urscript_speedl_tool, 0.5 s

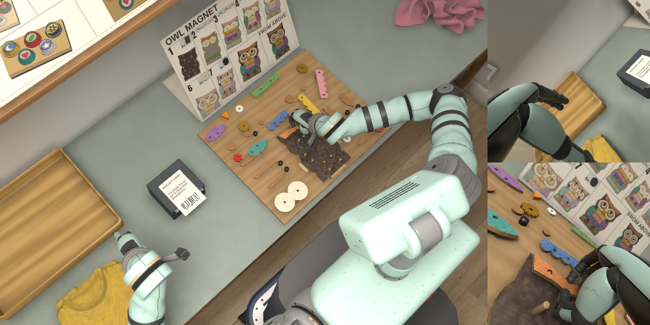R 184 1412 683, -12 99 1, -53 -7 84, 3, tips 14 28 90, 15 50 91, 5 38 55. L -211 1140 247, 0 100 0, 67 0 -74, 81, tips 13 10 103, 18 -89 104, 3 -90 105. Base. Camera 1431, 2 93 38, 100 -2 0

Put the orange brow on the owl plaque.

speedl(in_tool([0.001, 0.002, -0.017, 0.00, 0.00, 0.00]), a=5) # right
rq_move(255) # right
set_thumb([0.000, 0.000, 0.000]) # right
set_index([0.000, 0.000, 0.000]) # right
set_middle([0.000, 0.000, 0.000]) # right
speedl(in_tool([0.000, 0.000, 0.000, 0.00, 0.00, 0.00]), a=5) # left
rq_move(0) # left
set_thumb([0.000, 0.000, 0.000]) # left
set_index([0.000, 0.000, 0.000]) # left
set_middle([0.000, 0.000, 0.000]) # left
set_base([0.000, 0.000, 0.000])
